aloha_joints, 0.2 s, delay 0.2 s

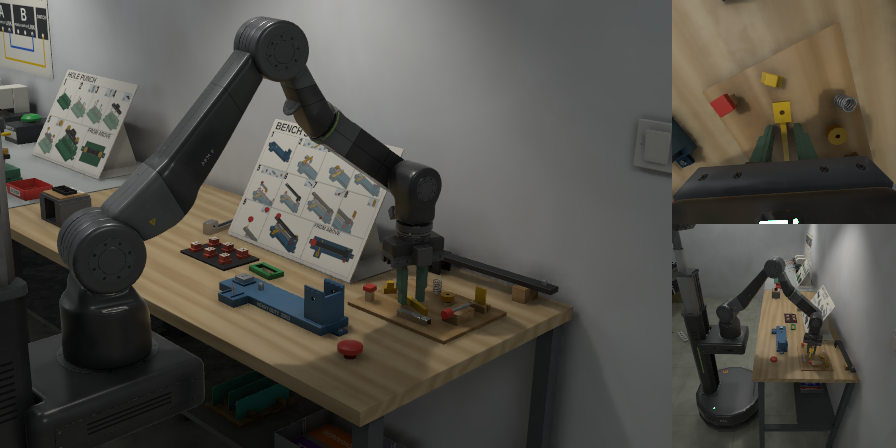R joints 14 51 74 0 54 95, 599 -202 26, 1 0 -100, 94 -33 1, 28. Torso joints 413. Base. Camera -596 -1212 668, 67 68 -30, 72 -70 2
[0.245, 0.896, 1.295, -0.002, 0.942, 1.663, 0.25, 0.413, 0.000, 0.000, 0.000]

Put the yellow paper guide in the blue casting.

[0.245, 0.898, 1.296, -0.001, 0.942, 1.662, 0.00, 0.413, 0.000, 0.000, 0.000]
